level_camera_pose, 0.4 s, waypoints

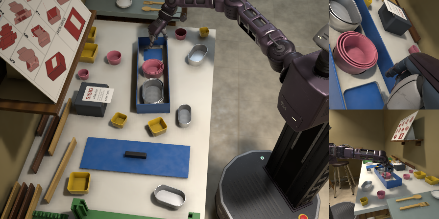R -29 1107 1222, 0 100 0, -78 0 -62, 55, tips 13 -7 104, 13 84 105, 6 36 62, -8 34 56, -18 33 50. Base. Camera 1196, 0 79 61, 100 0 0
R493777555500600500422500438055t500500500i500500500m500500500r500500500l500500500 B500500500

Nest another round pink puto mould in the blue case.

R493777556500600500422500438055i500502499r500500499l501501501 B461394601
